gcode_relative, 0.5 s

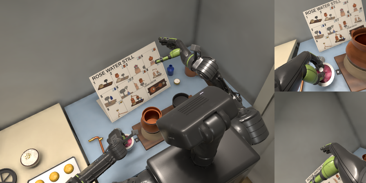R 494 -158 501, 64 72 -26, 76 -65 8, 96, tips 15 -12 123, 21 106 124, 4 106 125, -13 107 122, -28 104 102. L 414 111 95, 5 -33 -94, -99 -11 -2, 10, tips 15 -33 124, 24 -58 125, 6 -59 125, -9 -40 60, -21 -40 54. Base. Camera -158 243 1274, 54 -23 -81, -49 -87 -9

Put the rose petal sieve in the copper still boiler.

T2 G91 G1 X0.1 Y-0.4 Z15.2 A0.0 B0.0 C0.0 S0.0
T2 M100 (thumb) 0.0 -3.9 -1.2
T2 M100 (index) -0.1 1.2 -0.8
T2 M100 (middle) 0.0 1.5 -1.1
T2 M100 (ring) -0.4 -0.3 -2.5
T2 M100 (little) -0.6 -1.6 -2.4
